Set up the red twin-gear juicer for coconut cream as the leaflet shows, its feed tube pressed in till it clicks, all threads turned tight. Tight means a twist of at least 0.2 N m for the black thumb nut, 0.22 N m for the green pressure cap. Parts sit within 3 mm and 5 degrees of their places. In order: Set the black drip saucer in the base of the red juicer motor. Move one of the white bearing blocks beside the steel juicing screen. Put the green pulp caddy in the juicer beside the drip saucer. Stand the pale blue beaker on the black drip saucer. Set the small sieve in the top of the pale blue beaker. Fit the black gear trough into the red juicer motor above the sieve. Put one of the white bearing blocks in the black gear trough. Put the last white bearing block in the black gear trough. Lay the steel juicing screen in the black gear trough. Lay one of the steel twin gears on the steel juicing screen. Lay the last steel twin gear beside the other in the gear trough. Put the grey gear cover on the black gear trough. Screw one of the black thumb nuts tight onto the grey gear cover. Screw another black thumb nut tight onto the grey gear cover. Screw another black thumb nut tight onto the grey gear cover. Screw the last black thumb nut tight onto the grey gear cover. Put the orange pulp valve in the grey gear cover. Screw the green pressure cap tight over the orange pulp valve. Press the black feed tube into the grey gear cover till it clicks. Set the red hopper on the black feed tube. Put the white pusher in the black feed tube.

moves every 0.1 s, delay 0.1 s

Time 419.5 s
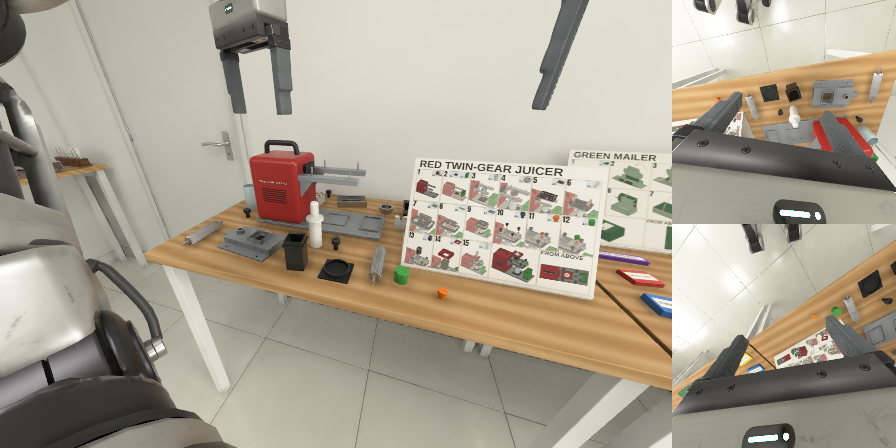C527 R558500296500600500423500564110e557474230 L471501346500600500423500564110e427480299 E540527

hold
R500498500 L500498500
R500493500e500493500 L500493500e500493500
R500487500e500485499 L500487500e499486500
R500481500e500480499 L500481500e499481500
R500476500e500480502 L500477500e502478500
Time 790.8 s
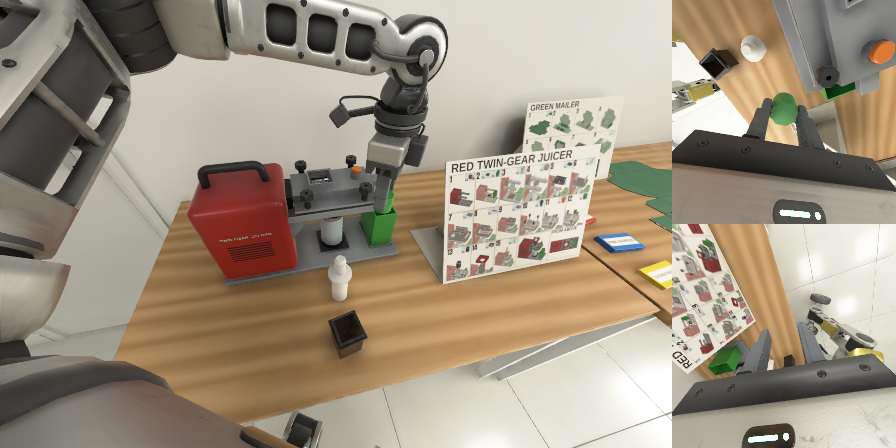C545 R598541287499600500513500401038e626507223 L521559333500600500534500594034e451497315 E518545

L484474548500477500500
L481488553500478501500
L483502548500481501500
L487511539501484500500
L493519523501490500500
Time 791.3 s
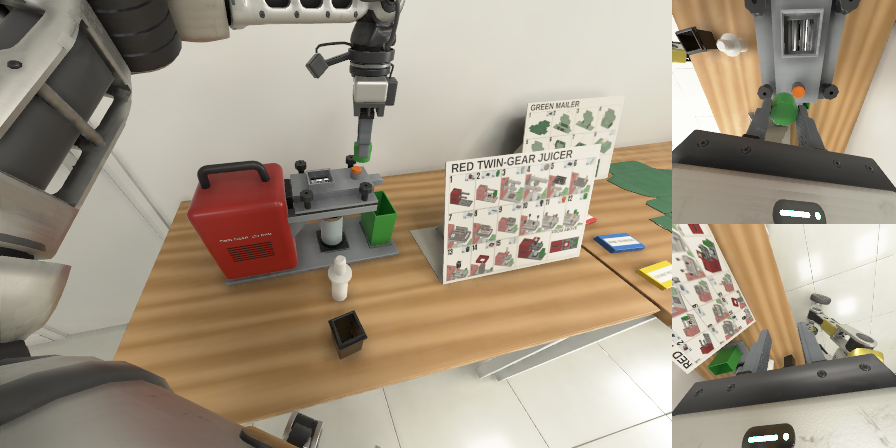C545 R598541287500600500513500401038e626507223 L512554358500600499497501600034e453500316 E518545

L498522509501495500500
L500515502
hold
hold
hold
hold
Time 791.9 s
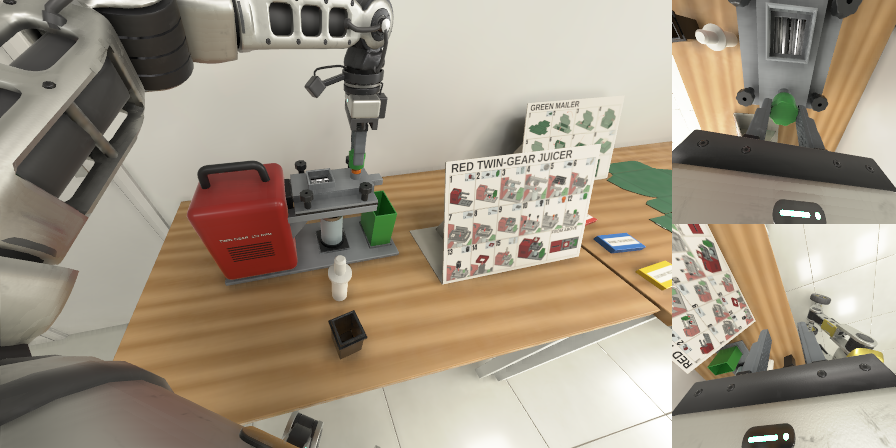C545 R598541287499600500513500401038e626507223 L512560360500600500493500600034e454503317 E518545

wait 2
L500501500
L500503500
L499506500
L499508500
L500508500
L500506500
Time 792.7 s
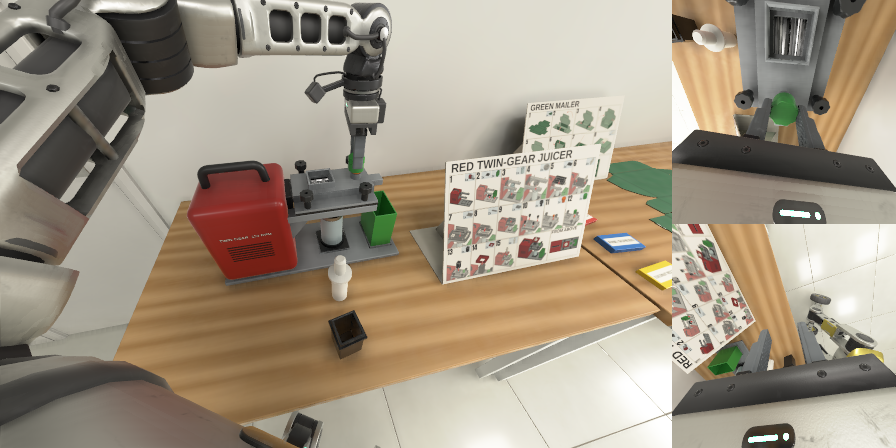C545 R598541287500600500513500401038e626507223 L512563360500600500493500600034e453504318 E518545

L500505500
L500505500
hold
hold
L500500500500522501500
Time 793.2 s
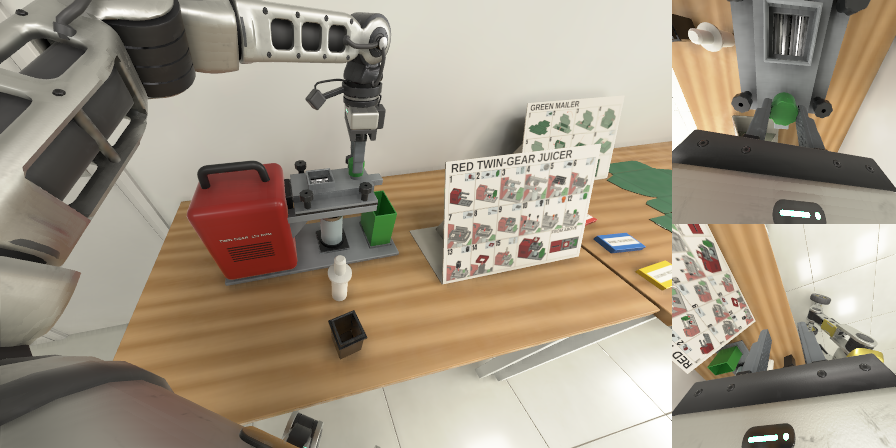C545 R598541287500600500513500401038e626507223 L512565360500600500496500600034e453505318 E518545

L500501500500544501500
L500501500500552500500
L500501500500552500500
L500501500500553500500
L500501500500553500500e499502501
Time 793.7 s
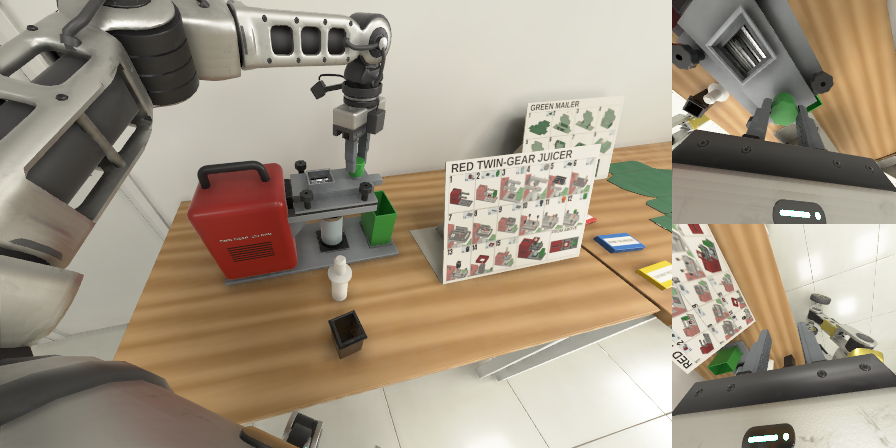C545 R598541287499600500513500401038e626507223 L512565360500600500580500560034e452508319 E518545

L500501500500553500500
L500501500500553500500
L500501500500553500500
L500501500500552500500
L500501500500552500500
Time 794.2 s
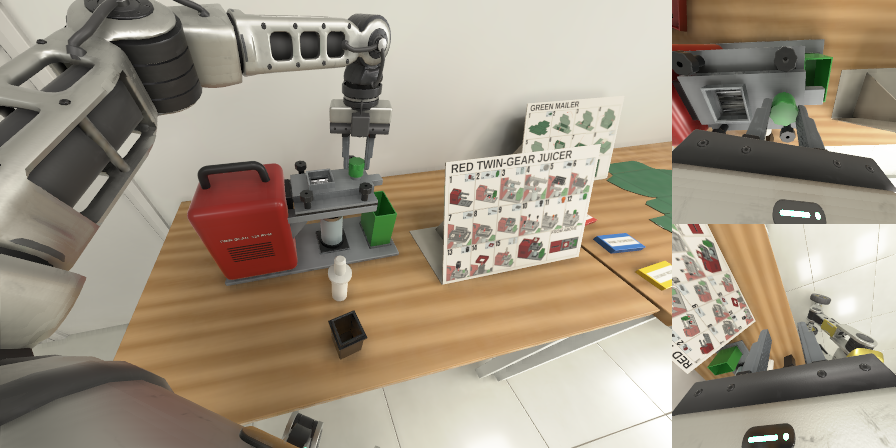C545 R598541287500600500513500401038e626508223 L512565360500600500597500476034e452510320 E518545

L500501500500553500500
L500501500500553500500
L500501500500553500500
L500501500500553500500
L500501500500553500500
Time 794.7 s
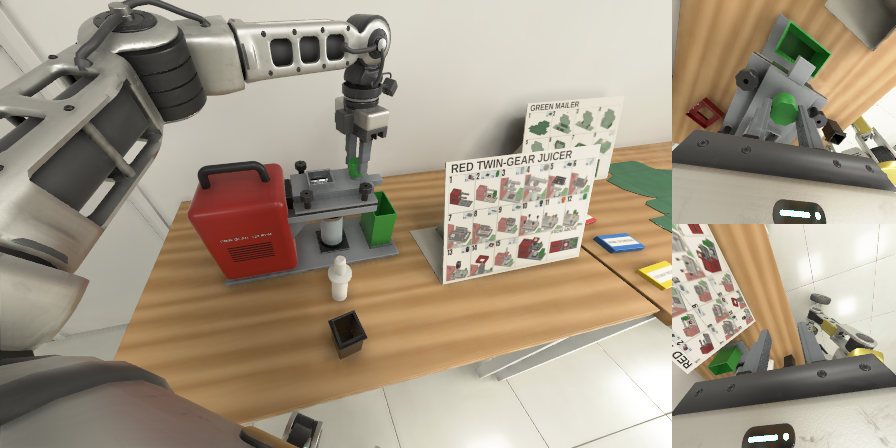C545 R598541287499600500513500401038e626508223 L512565360500600500524500403034e451513320 E518545

L500501500500552500500
L500501500500552500500e498501499
L500501500500553500500
L500501500500553500500
L500501500500553499500
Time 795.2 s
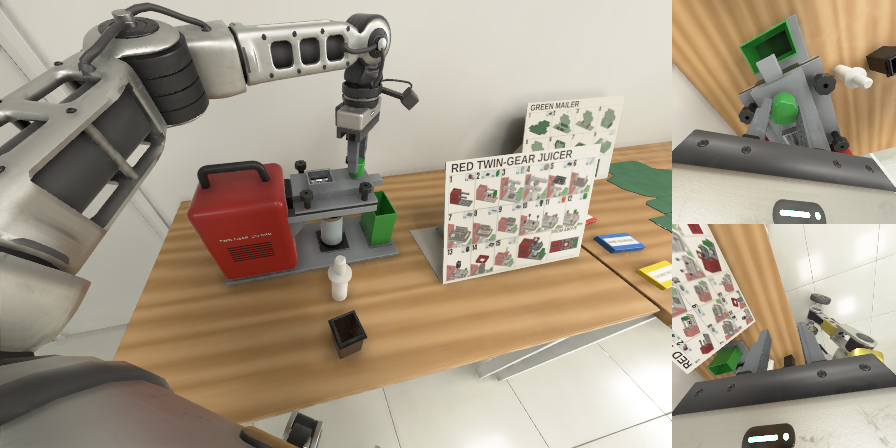C545 R598541287499600500513500401038e626507223 L512565360500600500441500419034e451514321 E518545

L500501500500553500500
L500501500500553500500
L500501500500553500500
L500501500500552500500
L500501500500552500500
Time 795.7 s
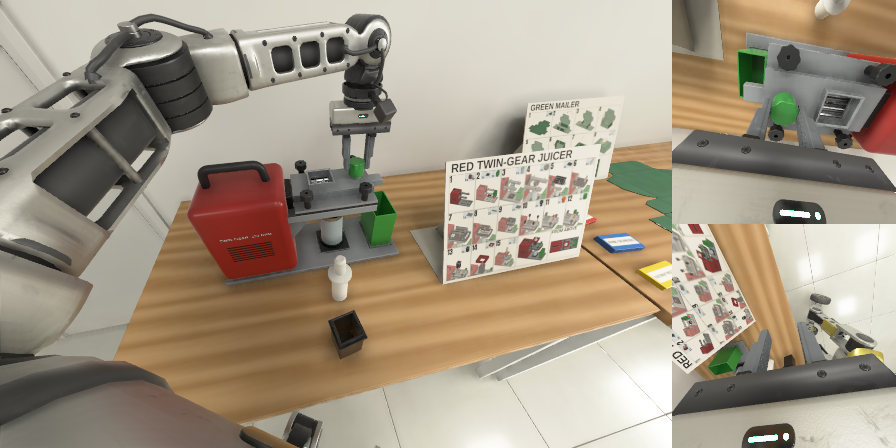C545 R598541287500600500513500401038e625507223 L512565360500600500401500514034e451516321 E518545

L500501500500553500500
L500501500500550500510
L500501500500531500509
L500500500500507500500
L500499500500479500500e500495499
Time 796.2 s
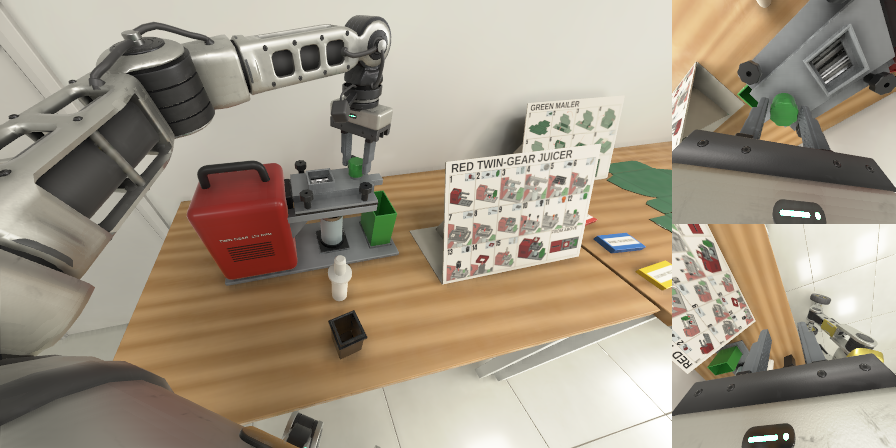C545 R598541287500600500513500401038e626507223 L512566360500600500423500564043e451517321 E518545

L500499500500457500500
L500499500500448500500
L500500500500446500500
L500500501500445500500
L500500500500446500500
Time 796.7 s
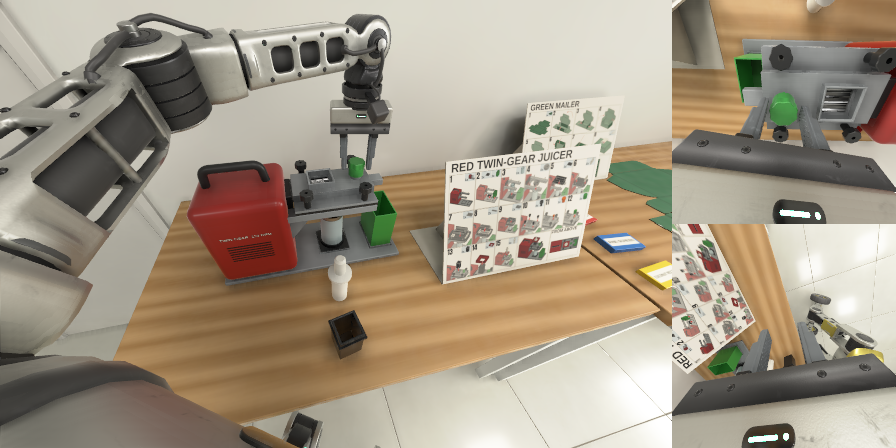C545 R598541287500600500513500401038e626507223 L512565360500600499405500469043e451515321 E518545

L501500500500446500500
L500500500500445500500
L500500500500445500500e498494498
L500500500501446500500
L500500500501446500500
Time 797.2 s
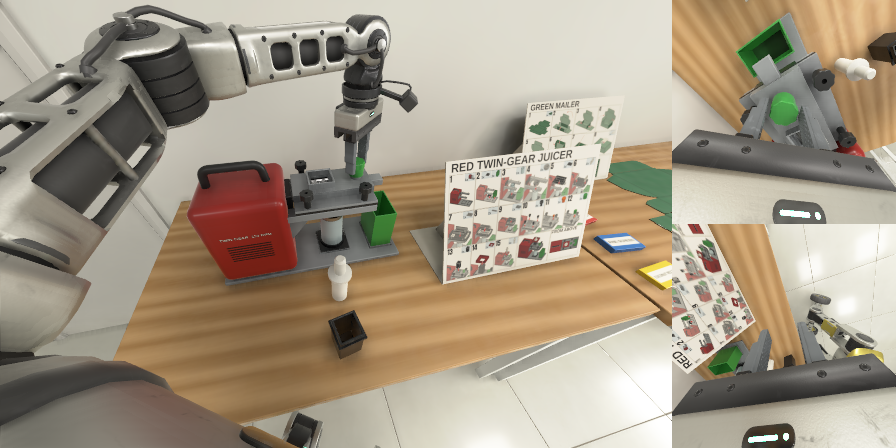C545 R598541287500600500513500401038e626507223 L512565360500600500466500406043e451513321 E518545

L500500500500446500500
L500500501500446499500
L500500500500446499500
L500500500500445500500
L500500500500445500500
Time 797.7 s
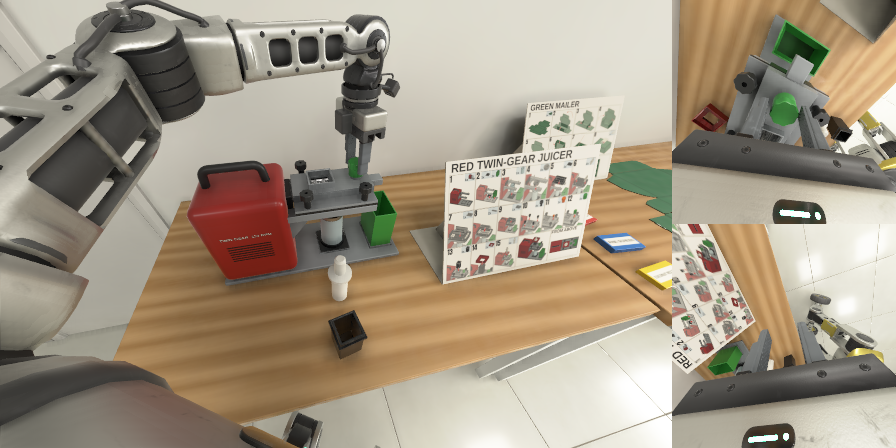C545 R598541287500600500513500401038e626507223 L512565360500600500562500422043e451512320 E518545

L500500500500446500500
L499500500500446500500e502494499
L500500500500446500500
L500500500500446500500
L500500500499446500500
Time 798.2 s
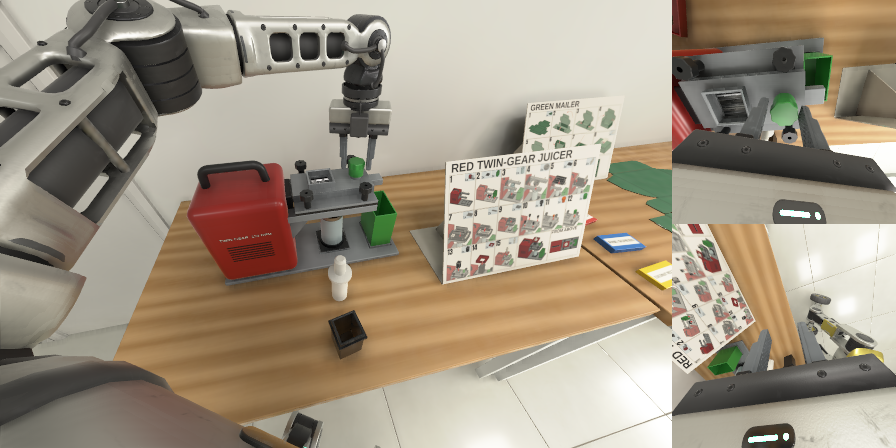C545 R598541287499600500513500401038e625507223 L511565360500600500598500521043e452509320 E518545

L500500500500445500500
L501500500500445500500e502492497
L501500499500446500500
L500500500500446500500
L500500500500446500500
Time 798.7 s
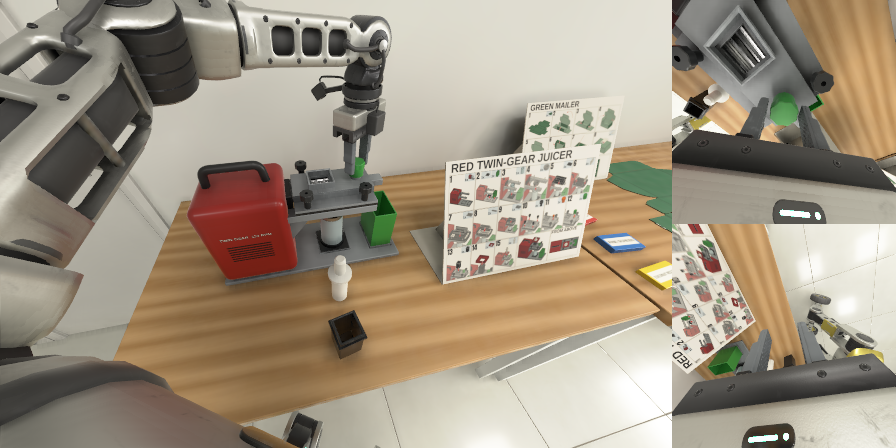C545 R598541287500600500513500401038e625507223 L512565360500600500543500590043e453506319 E518545

L500500500500446500500
L500500500500449500500
L500500500500468500500
hold
L500500500500498500500
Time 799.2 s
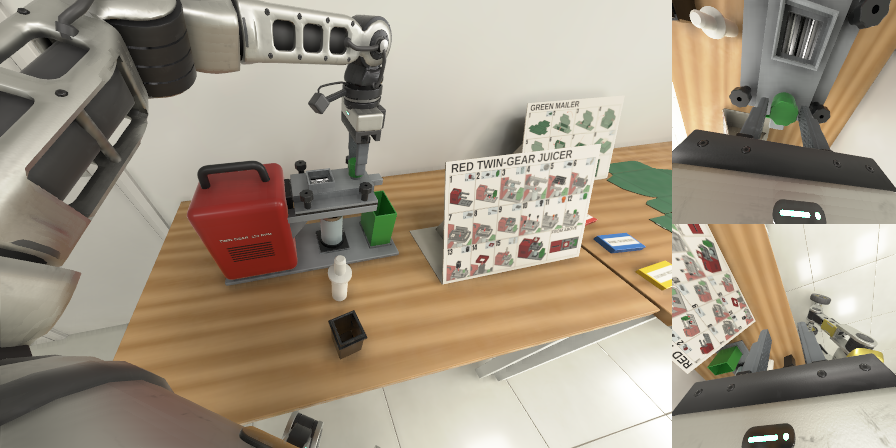C545 R598541287500600500513500401038e626507223 L512566360500600500476500597043e454505318 E518545

hold
hold
L500500500500501500460
L500500500500501500460
L500500500500500500463
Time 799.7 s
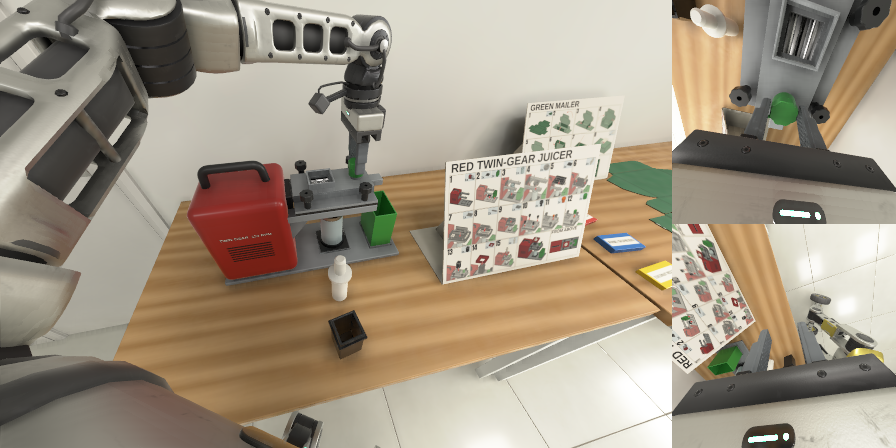C545 R598541287499600500513500401038e626507223 L512565360500600500476500597034e454505318 E518545

hold
L500500500500504500500
L500500500500523500500
L500500500500543500500
L500500500500552500500
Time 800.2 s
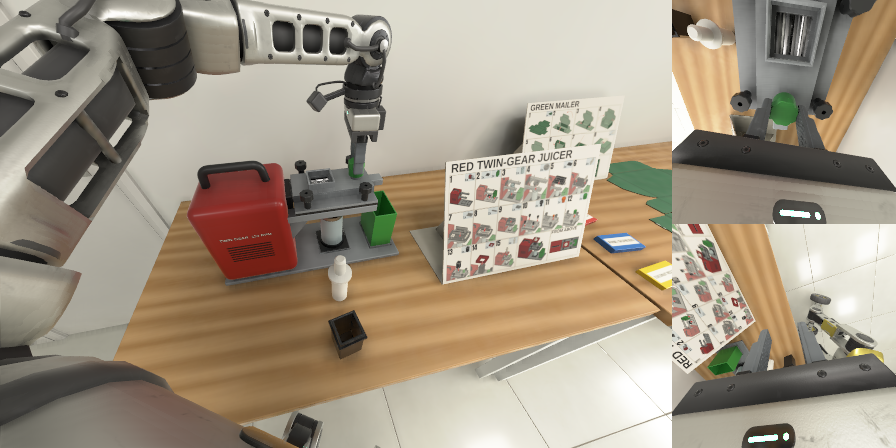C545 R598541287500600500513500401038e626507223 L512565360500600500518500598034e453506318 E518545

L500500500499554500500
L500500500500554500500
L500500500500554500500
L500500500500555500500
L500500500500555500500e500502501
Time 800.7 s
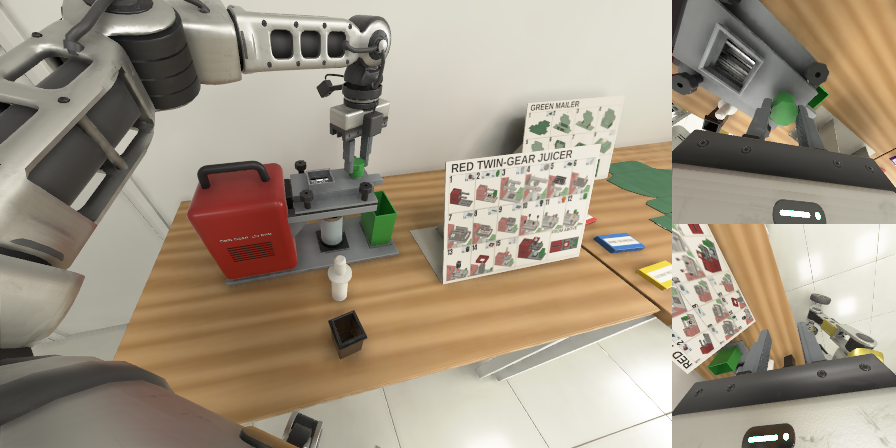C545 R598541287499600500513500401038e626507223 L512566360500600500593500537034e452509319 E518545

L500500500500554500500
L500500500500554500500
L500500500500555500500
L500500500500555500500
L500500500500554500500
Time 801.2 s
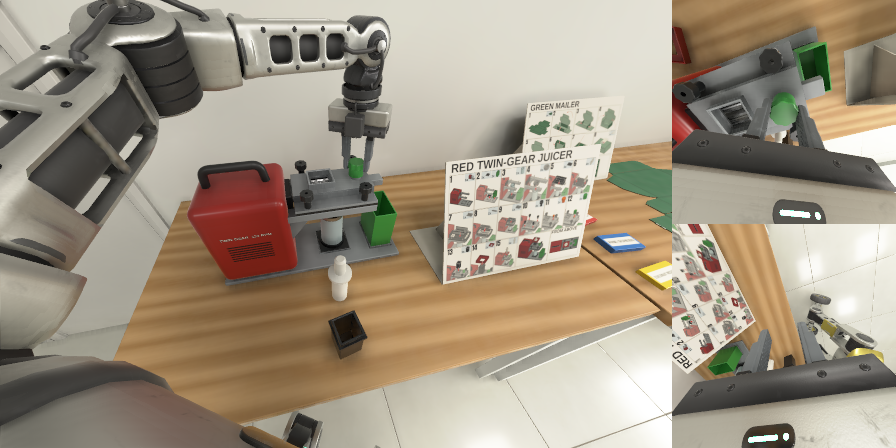C545 R598541287500600500513500401038e626507223 L512566360500600500586500449034e451511320 E518545

L500500500500554500500
L500500500500554500500
L500500500500555500500
L500500500500555500500
L500500500500554500500
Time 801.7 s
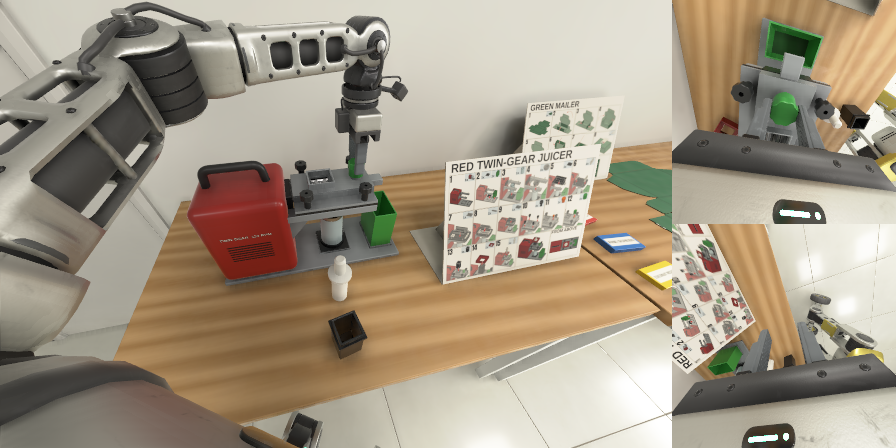C545 R598541287499600500513500401038e626507223 L512566360500600500492500400034e451514321 E518545

L500500500501554500500e500499500
L500500500501555500500
L500500500500555500500
L500500500500554500500
L500500500501554500500
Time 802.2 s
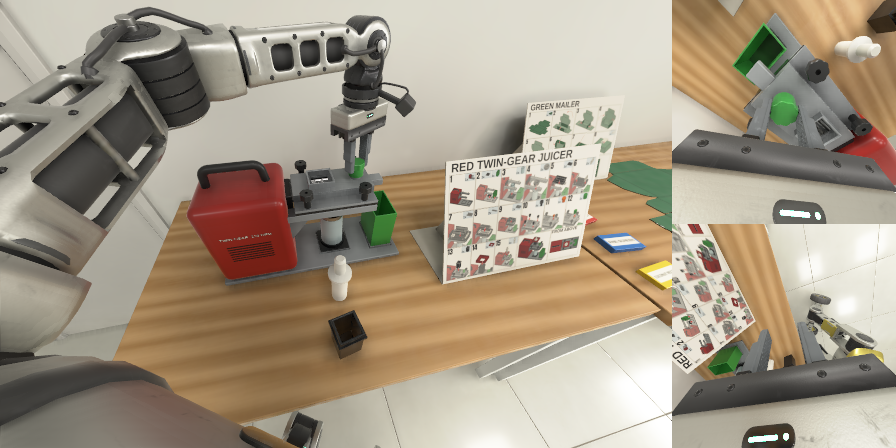C545 R598541287499600500513500401038e625507223 L512566360500600500416500445034e451515321 E518545

L500500500500555500500
L500500500500555500500
L500500500500554500500
L500500500500554500500
L500500500500551499510
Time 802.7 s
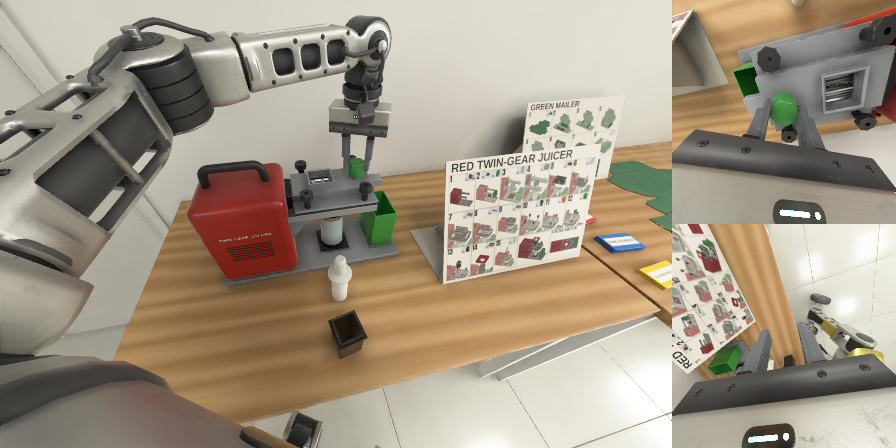C545 R598541287499600500513500401038e625507223 L512566360500600500409500542034e451517321 E518545

L500500500500532500509
L500500500500512500500
hold
L500500500500496500500
L500500500500477500500
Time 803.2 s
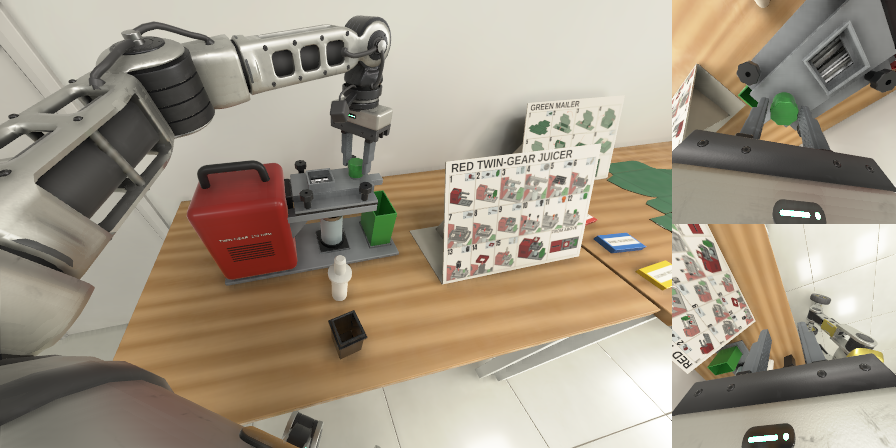C545 R598541287500600500513500401038e625507223 L512566360500600500424500565043e451517321 E518545

L500500500500457500500
L500500500500447500500e500494499
L500500500500446500500
L500500500500446500500
L500501500500446500500
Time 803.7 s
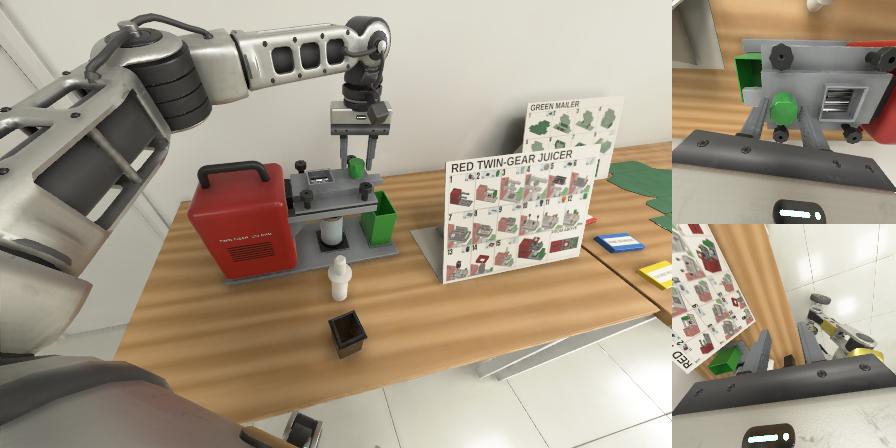C545 R598541287500600500513500401038e625507223 L512566360500600500402500479043e451515321 E518545

L500500500500445500500
L500499500500445500500
L500500500500446500500
L500500500500446500500
L500500500500446500500
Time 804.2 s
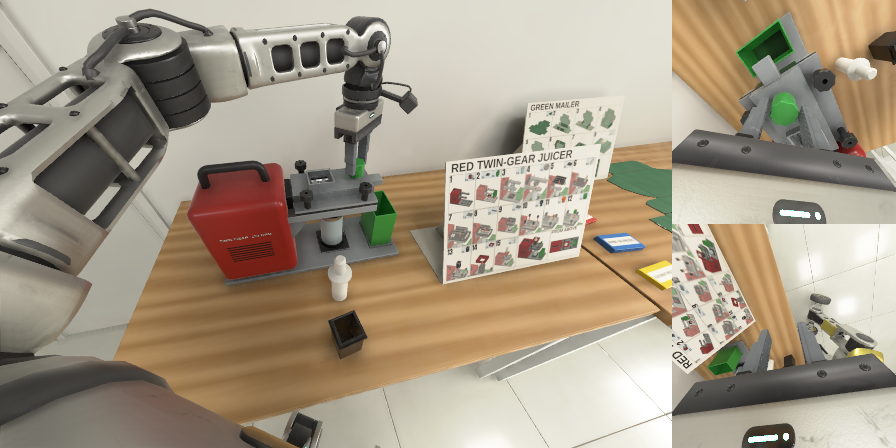C545 R598541287500600500513500401038e626507223 L512566360500600500466500406043e451514321 E518545

L500500500500446500500e500495499
L500500500500446500500
L500500500501445500500
L500500500500445500500
L499500500500446500500
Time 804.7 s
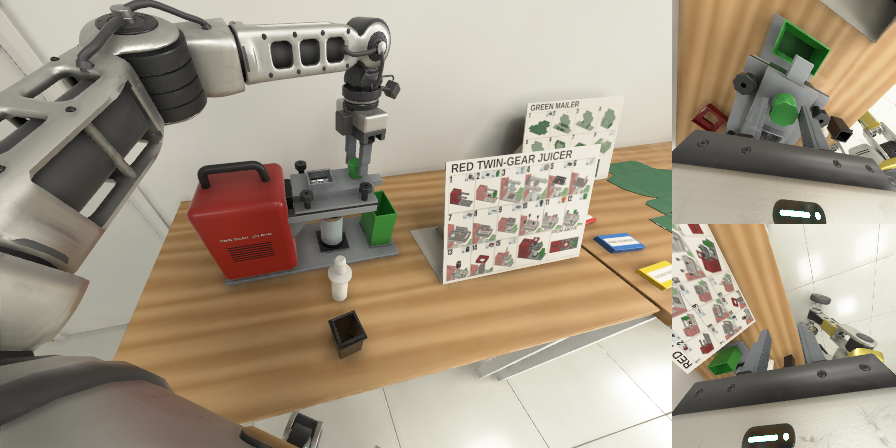C545 R598541287500600500513500401038e626507223 L512566360500600500562500422043e451512320 E518545

L500500500500446500500
L500500500500446500500e501493498
L500500500500446500500
L500499500500446500500
L500500500500445500500
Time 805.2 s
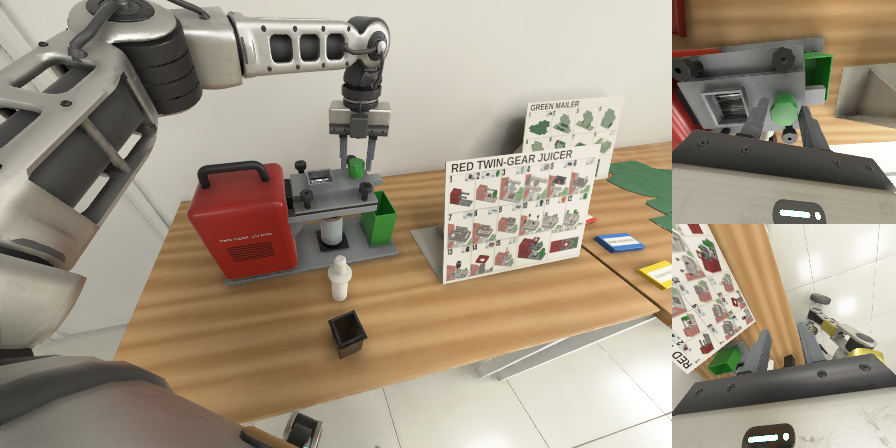C545 R598541287499600500513500401038e626507223 L512566360500600500599500510043e452510320 E518545

L500500500500445500500
L501500500500446500500
L500500500500446500500
L500500500500446500500
L500500499500446500500e503491497
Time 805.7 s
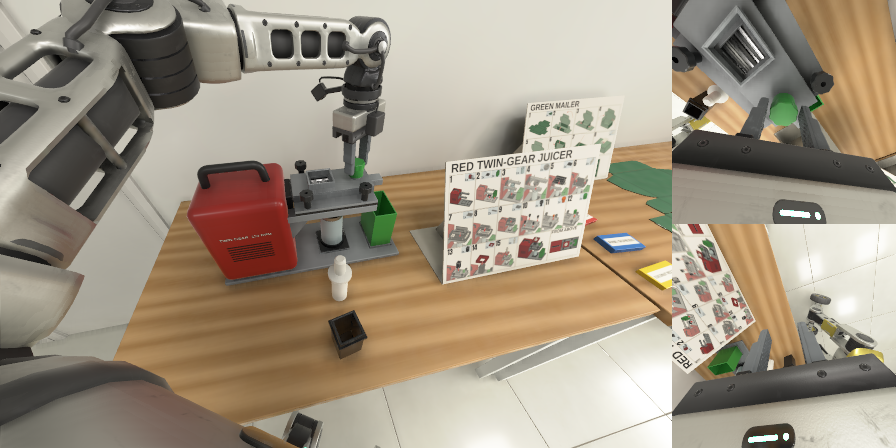C545 R598541287500600500513500401038e626507223 L512566360500600500544500590043e452507319 E518545

L500500500500446500500
L500500500500449500500
L500500500500468500500
L500500500500488500500
hold
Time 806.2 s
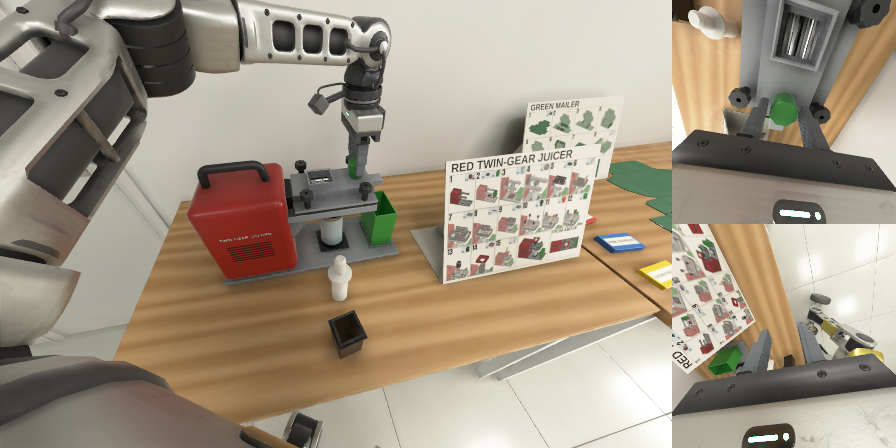C545 R598541287500600500513500401038e626507223 L512566360500600500476499597043e453504318 E518545

L500500500
L500500500499501500460
L500500500499501500460
L500500500500500500460
hold
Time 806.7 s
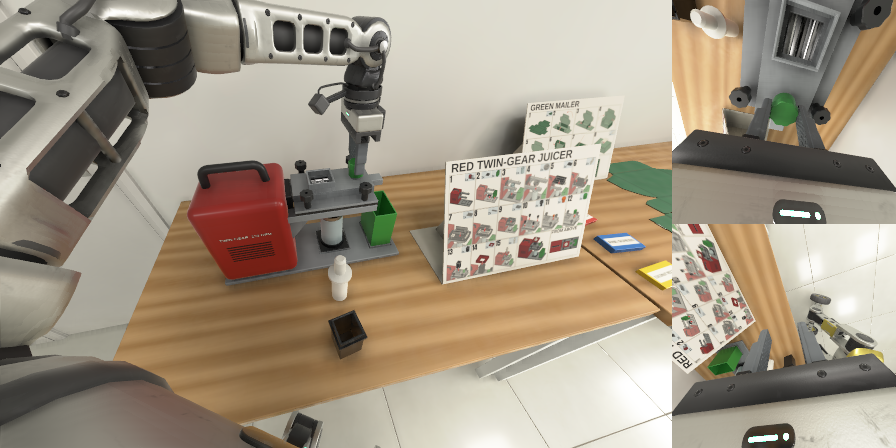C545 R598541287500600500513500401038e626507223 L512566360500600500476500597034e454505318 E518545

L500500500500504500500
L500500500500523500500
L500500500500543500500
L500500500500552500500
L500500500500554500500
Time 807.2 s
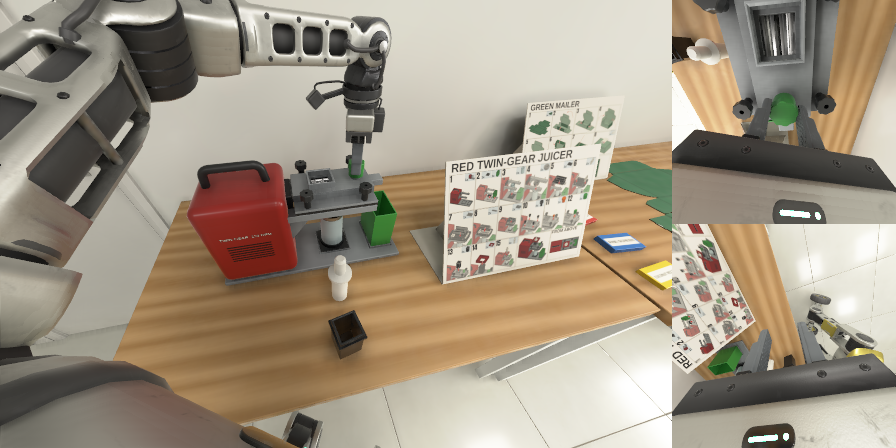C545 R598541287499600500513500401038e625507223 L512566360499600500538500593034e453506319 E518545

L500500500500554500500
L500500500500554500500
L500500500500555500500
L500500500500555500500
L500500500500554500500
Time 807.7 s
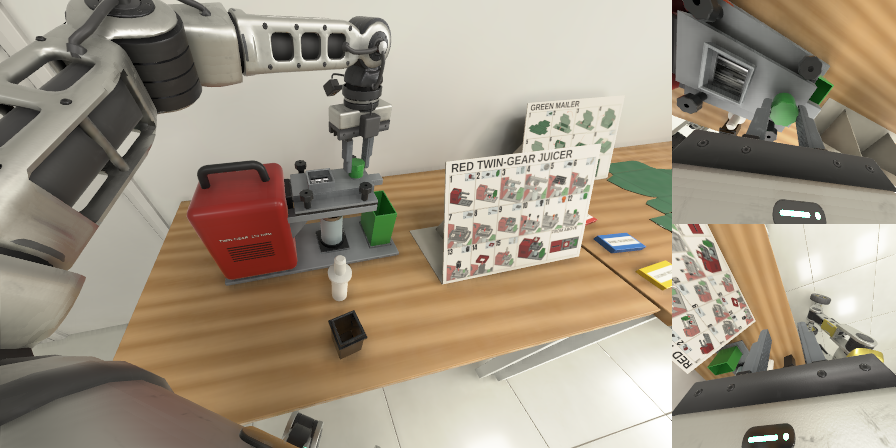C545 R598541287499600500513500401038e625507223 L512566360500600500599500517034e452510320 E518545

L500500500500554500500
L500500500500554500500
L500500500500555500500
L500500500500555500500e501501501
L500500500500554500500
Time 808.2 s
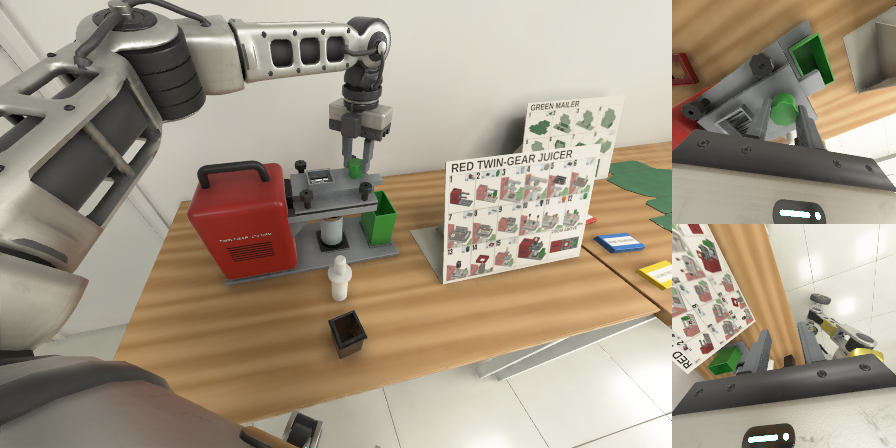C545 R598541287500600500513500401038e626507223 L512566360500600500567500425034e451512320 E518545

L500500500500554500500
L499500500500555500500
L499500500500555500500
L499500500500554500500
L500500500500554500500
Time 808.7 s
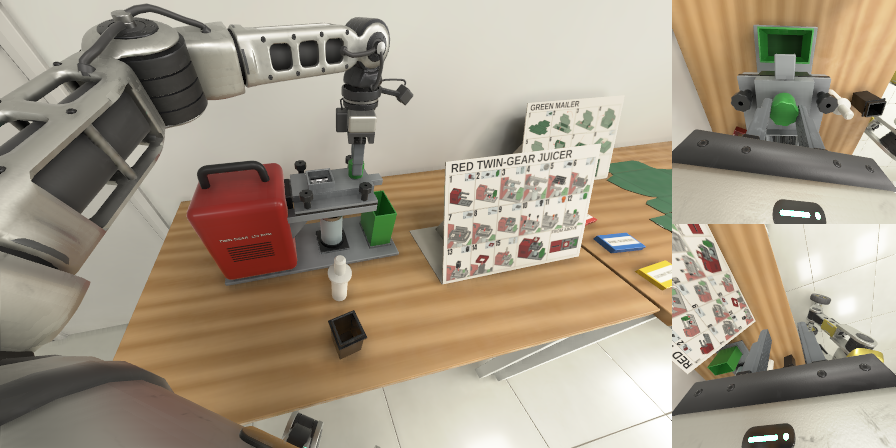C545 R598541287499600500513500401038e625507223 L512566360500600500472500404034e451514321 E518545

L500500500500554500500
L500500500500554500500
L499500500500555500500
L499500500500555500500
L500500500500554500500e501499500
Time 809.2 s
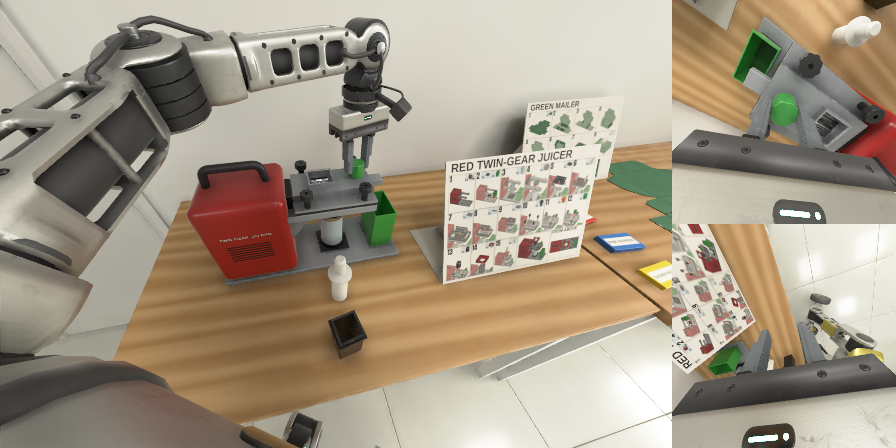C545 R598541287499600500513500401038e625507223 L512566360500600500407500464034e451516321 E518545

L500500500500554500500
L500500500500555500500
L500500500500555500500
L500500500500551500510
L500500500500532500509
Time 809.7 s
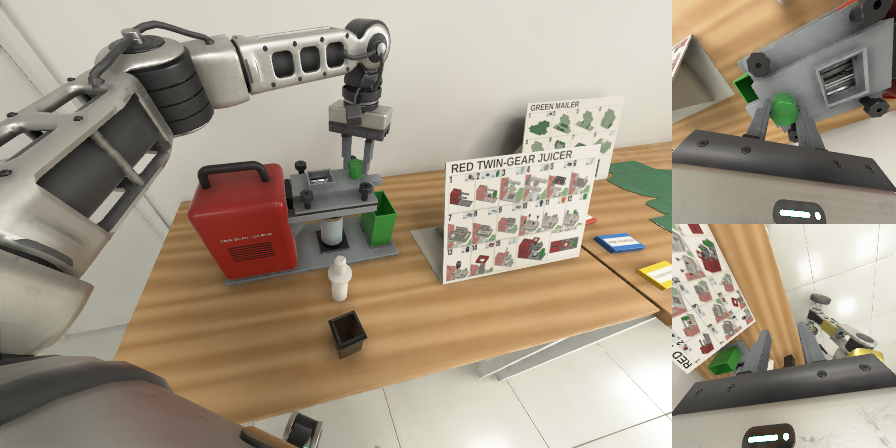C545 R598541287500600500513500401038e626507223 L512566360500600500419500558042e451517321 E518545

hold
hold
L500500500500496500500
L500500500500477500500
L500500500500457500500
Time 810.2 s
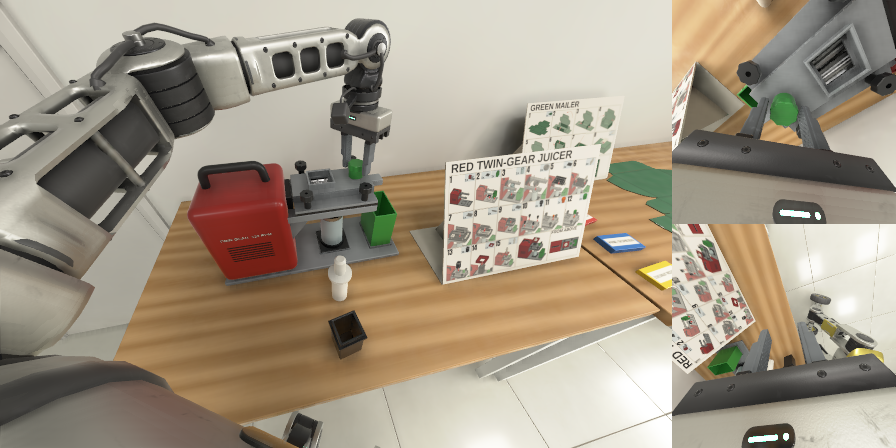C545 R598541287499600500513500401038e626507223 L512567360500600499412500547043e451517321 E518545

L500500500500447500500
L500500500500445500500
L500500500500445500500
L500500500500445500500e500494499
L500500500500445500500
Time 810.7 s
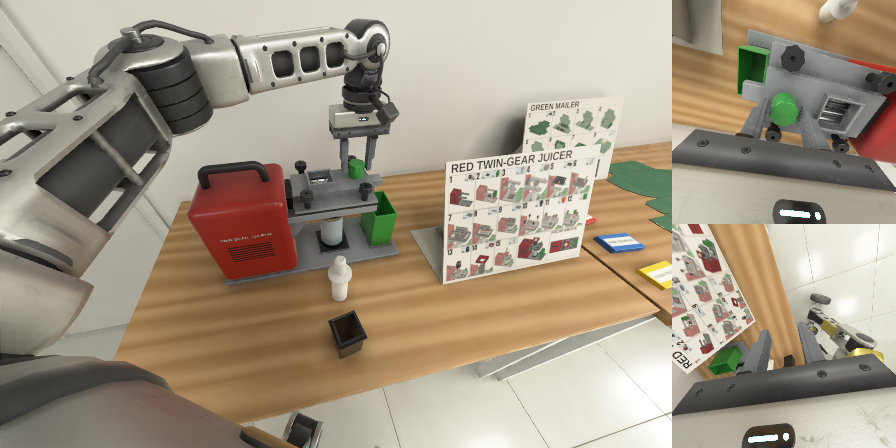C545 R598541287500600500513500401038e626507223 L512567360500600500409500459043e451516321 E518545

L500500500500445500500
L500500500500445500500
L500500500500445500500
L500500500500445500500
L500500500500445500500
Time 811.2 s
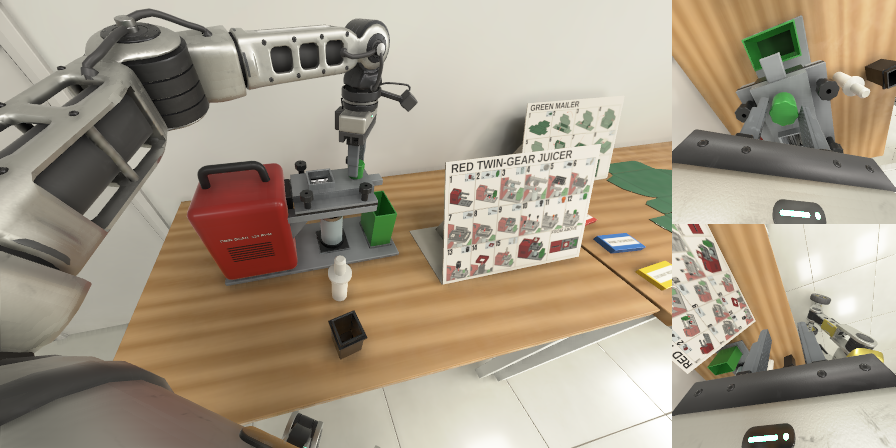C545 R598541287500600500513500401038e626507223 L512567360500600500499500400043e451514321 E518545

L500500500500445500500
L500500500500445500500
L500500500500445500500e501493498
L500500500500445500500
L500499500500445500500
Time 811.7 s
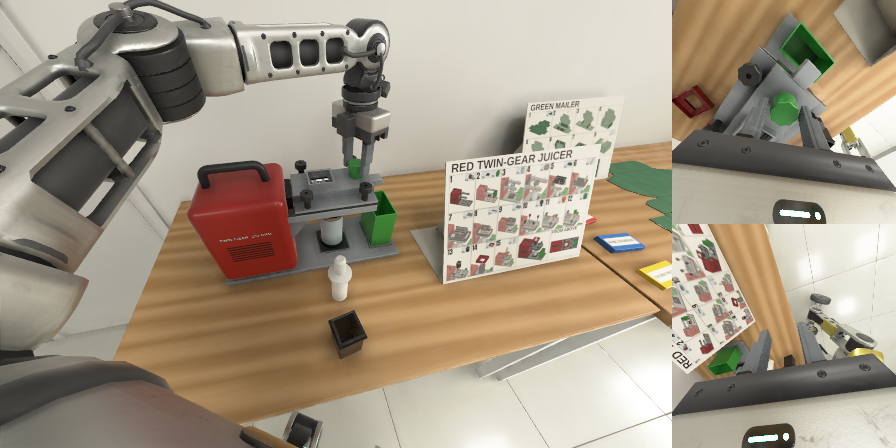C545 R598541287499600500513500401038e625507223 L511566360500600500579500438043e451511320 E518545

L500499500500445500500
L500500500500445500500
L500500500500449500500
L500500500500468500500
hold
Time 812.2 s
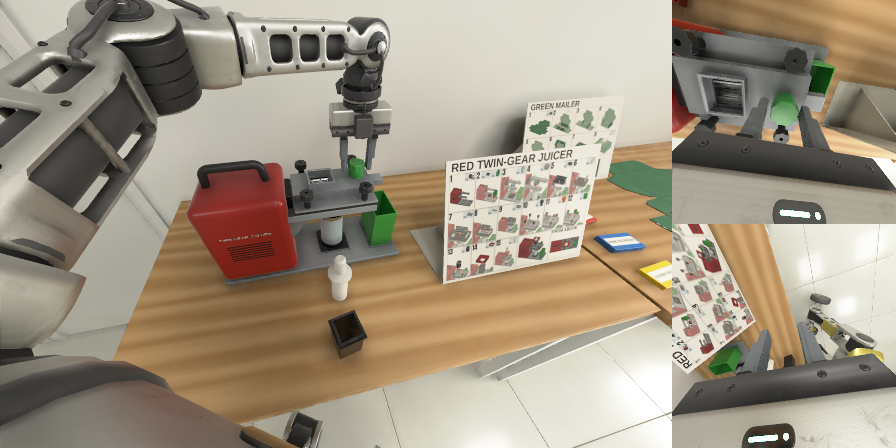C545 R598541287500600500513500401038e625507223 L512566360500600500597500522043e451510320 E518545

hold
L500500500500500500500
hold
L500500500500500500460
L500500500500500500460
L500500500500500501465
hold
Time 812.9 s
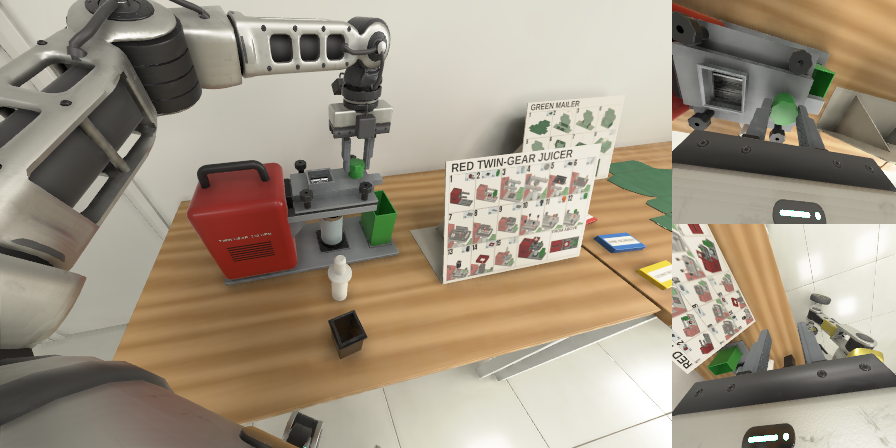C545 R598541287500600500513500401038e625507223 L512566360500600500597500524034e452510320 E518545

L500500500500504500500
L500500500500522500500
L500500500500541501500
L500500500500550501500
L500500500500552500500
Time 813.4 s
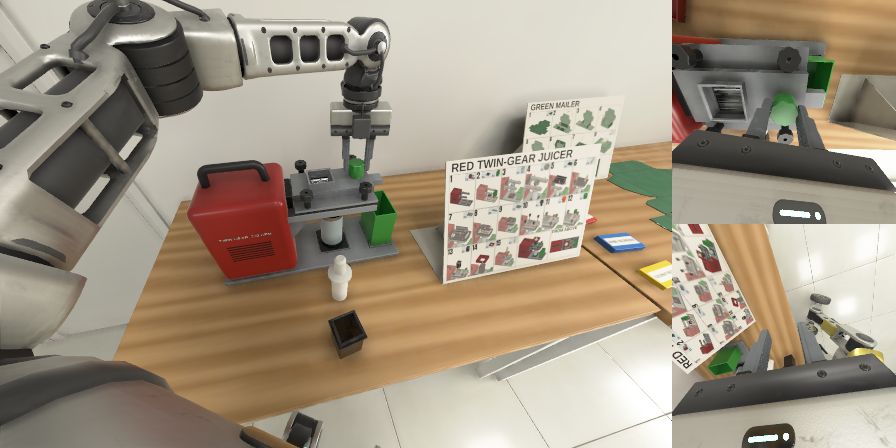C545 R598541287500600500513500401038e626507223 L512566360500600500599500483034e451511320 E518545

L500500500500552500500
L500500500500552500500e500500500
L500500500500552500500
L500500500500552500500
L500500500500552500500
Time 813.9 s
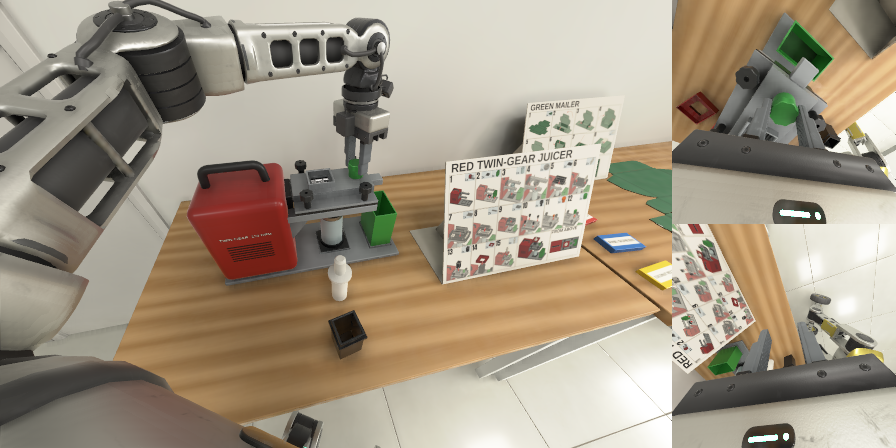C545 R598541287500600500513500401038e625507223 L512566360500600500542500409034e451513320 E518545

L500500500501552500500
L500500500501552500500
L500500500501553500500
L500500500501553500500
L500500500500552500500
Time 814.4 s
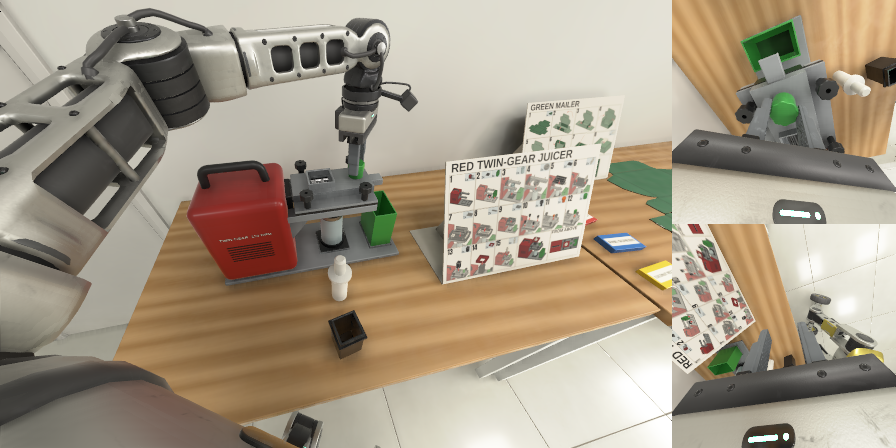C545 R598541287499600500513500401038e625507223 L512566360500600500448500414034e451515321 E518545

L500500500500552500500
L500500500500552500500
L500500500500554500500
L500501500500551500500
L500501500500534500500
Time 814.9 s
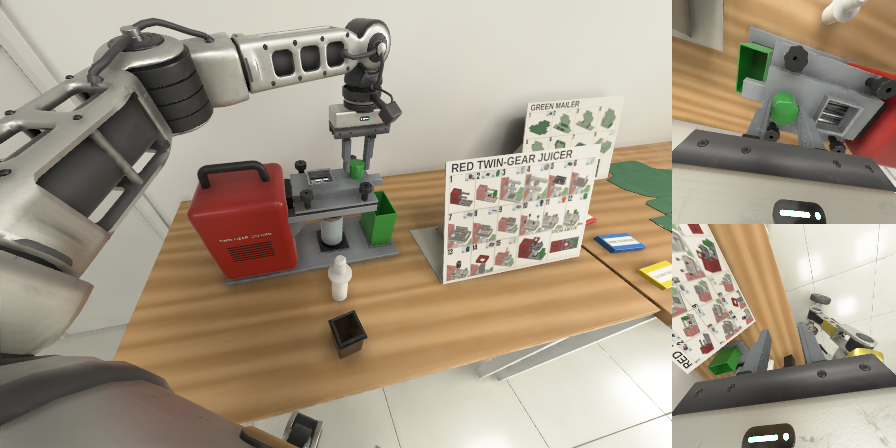C545 R598541287499600500513500401038e626507223 L512566360500600500400500491035e451517321 E518545

hold
hold
hold
L500500499500503500512
hold
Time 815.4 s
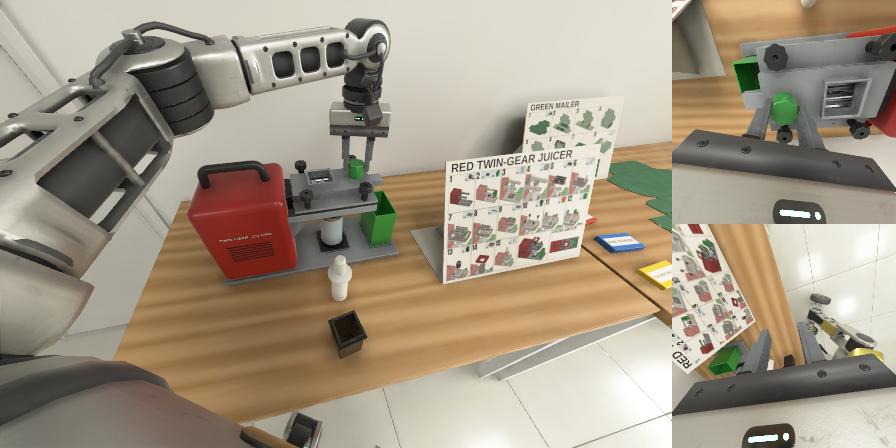C545 R598541287499600500513500401038e625507223 L512566360500600500400500510037e451517321 E518545

hold
hold
L500494500
L500484500
L500480495500502500500e498487497
